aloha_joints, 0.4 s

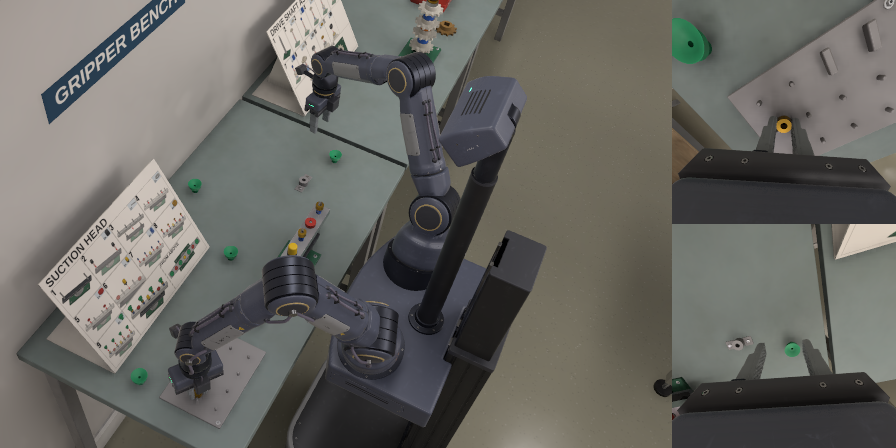R joints 3 30 -27 82 -6 62 -14, 482 -420 133, 0 -1 -100, -16 -99 1, 52. L joints 19 26 -17 109 -16 35 -56, 372 414 22, 0 0 -100, -58 -82 0, 20. Torso joints 540. Base. Camera -67 1016 1571, 19 -60 -77, -90 -43 12
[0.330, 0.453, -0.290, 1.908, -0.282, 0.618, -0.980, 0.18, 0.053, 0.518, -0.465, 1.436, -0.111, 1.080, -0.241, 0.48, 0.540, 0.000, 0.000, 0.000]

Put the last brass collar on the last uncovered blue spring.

[0.316, 0.429, -0.292, 1.912, -0.286, 0.641, -0.973, 0.11, 0.054, 0.518, -0.465, 1.437, -0.111, 1.080, -0.241, 0.48, 0.540, 0.000, 0.000, 0.000]
